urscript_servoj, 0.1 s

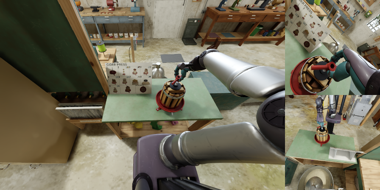R joints 99 12 82 108 12 40 -42, 476 -105 329, 0 0 -100, 97 24 0, 25, tips 15 25 124, 23 65 125, 7 65 125, -10 43 56, -22 42 51. Torso joints 696. Base. Camera 14 151 772, 59 -2 -81, -3 -100 0
servoj([1.7288, 0.2140, 1.4305, 1.8880, 0.2161, 0.6916, -0.7369])
rq_move(190)
set_thumb([0.015, 0.025, 0.124])
set_index([0.023, 0.065, 0.125])
set_middle([0.007, 0.065, 0.125])
set_ring([-0.010, 0.043, 0.056])
set_little([-0.022, 0.042, 0.051])
set_torso([0.696])
set_base([0.000, 0.000, 0.0000])

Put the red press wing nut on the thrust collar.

servoj([1.7414, 0.2162, 1.4383, 1.9018, 0.2225, 0.6863, -0.7457])
rq_move(229)
set_thumb([0.017, 0.054, 0.115])
set_index([0.021, 0.051, 0.120])
set_middle([0.006, 0.051, 0.120])
set_ring([-0.011, 0.042, 0.057])
set_little([-0.021, 0.041, 0.052])
set_base([0.000, 0.000, -0.0002])
